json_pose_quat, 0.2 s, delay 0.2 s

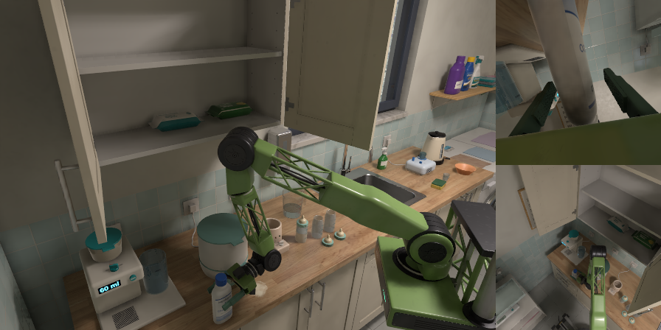R 738 188 114, 60 76 -26, -79 62 0, 86. Camera 433 984 1045, 21 -88 -43, -97 -23 0
{"arm": {"position": [0.738, 0.188, 0.114], "rotation": [0.547, -0.347, 0.713, 0.267], "gripper": 0.086}}

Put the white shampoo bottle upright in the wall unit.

{"arm": {"gripper": 0.045}}
